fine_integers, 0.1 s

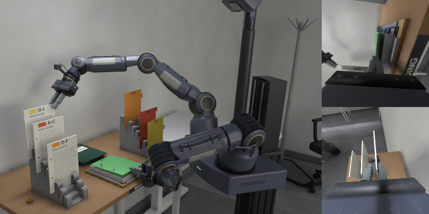R 758 -228 365, 54 46 -70, 62 -78 -3, 18. L 418 -160 55, 62 -78 -6, -4 4 -100, 0. Base. Camera 718 1175 746, -29 -92 -27, -95 29 4
75825,-22762,36456,-25265,-8614,-10353,1800,41765,-15977,5454,-6614,18901,-17871,0,0,0,0

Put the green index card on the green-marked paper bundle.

75834,-22791,36447,-25277,-8618,-10359,0,41845,-15945,5467,-6603,18884,-17882,700,4,4,1
